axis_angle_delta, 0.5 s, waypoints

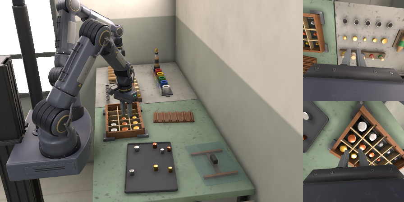R 341 117 103, 1 0 -100, -71 71 0, 26. L 324 517 185, 0 0 -100, 0 100 0, 14. Base. Camera 291 -1314 840, 11 90 -43, 99 -13 -3

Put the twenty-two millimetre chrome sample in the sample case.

right position: 2.5 -16.3 -2.7; rotation: -0.98 0.17 0.07 0.2
left position: 0.0 0.0 0.0; rotation: 0.89 0.15 0.43 0.1
base: 0.0 0.0 0.0
